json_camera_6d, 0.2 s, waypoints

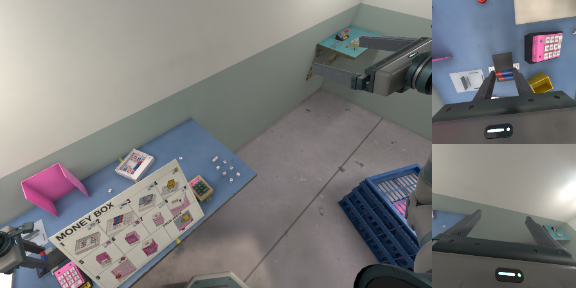R 306 -217 480, -32 -51 80, 87 -49 4, 128. L -619 402 697, 1 63 78, 66 58 -47, 49. Base. Camera 856, 0 -63 -77
{"right": {"position": [0.306, -0.217, 0.480], "rotation": [-0.370, -0.705, -0.605, 0.871, -0.491, 0.039], "gripper": 0.128}, "left": {"position": [-0.619, 0.402, 0.697], "rotation": [0.747, -0.519, 0.415, 0.664, 0.578, -0.474], "gripper": 0.049}, "base": [0.000, 0.000, 0.000]}

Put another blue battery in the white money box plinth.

{"right": {"position": [0.306, -0.217, 0.480], "rotation": [-0.370, -0.706, -0.605, 0.871, -0.490, 0.040], "gripper": 0.128}, "left": {"position": [-0.617, 0.393, 0.696], "rotation": [0.736, -0.532, 0.419, 0.677, 0.572, -0.462], "gripper": 0.040}, "base": [0.000, 0.000, 0.000]}
